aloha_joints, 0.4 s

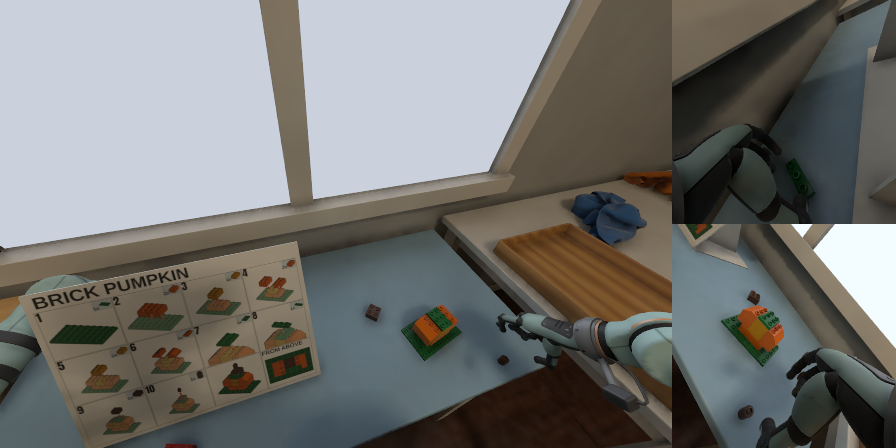R joints -14 67 19 126 94 -69 9, 379 -379 83, 0 0 -100, 86 50 0, 36, tips 13 6 94, 13 73 95, 5 36 62. L joints 20 60 -3 81 108 -73 -4, 508 428 18, -10 -24 -96, -93 37 0, 37, tips 13 -6 94, 13 -73 96, 5 -37 62. Torso joints 180. Base. Head -1 28. Camera 193 -1 567, 77 -1 -64, -1 -100 0
[0.347, 1.039, -0.044, 1.421, 1.879, -1.269, -0.064, 0.46, 0.013, -0.006, 0.094, 0.013, -0.073, 0.096, 0.005, -0.037, 0.062, -0.243, 1.163, 0.330, 2.194, 1.647, -1.204, 0.162, 0.45, 0.013, 0.006, 0.094, 0.013, 0.073, 0.095, 0.005, 0.036, 0.062, 0.180, 0.000, 0.000, 0.000, -0.014, 0.491]

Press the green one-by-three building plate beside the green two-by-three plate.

[0.336, 1.011, -0.052, 1.411, 1.853, -1.245, -0.088, 0.45, 0.013, -0.005, 0.094, 0.013, -0.073, 0.096, 0.005, -0.037, 0.063, -0.243, 1.163, 0.330, 2.194, 1.647, -1.204, 0.162, 0.46, 0.013, 0.006, 0.094, 0.013, 0.074, 0.096, 0.005, 0.036, 0.062, 0.180, 0.000, 0.000, 0.000, -0.015, 0.491]
